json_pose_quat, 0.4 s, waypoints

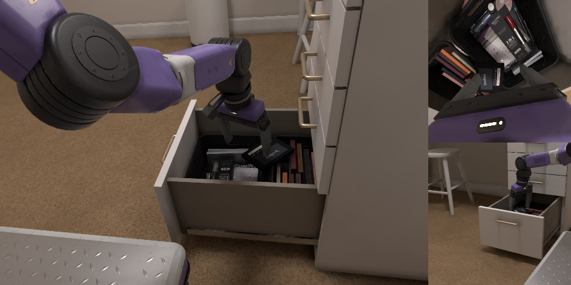R 659 -356 221, 16 -9 -98, 44 90 -1, 103. Camera 34 -432 731, 76 20 -62, 17 -98 -11
{"arm": {"position": [0.659, -0.356, 0.221], "rotation": [0.086, 0.222, 0.971, -0.026], "gripper": 0.103}}

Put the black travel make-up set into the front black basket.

{"arm": {"position": [0.673, -0.403, 0.216], "rotation": [0.080, 0.360, 0.929, -0.031]}}
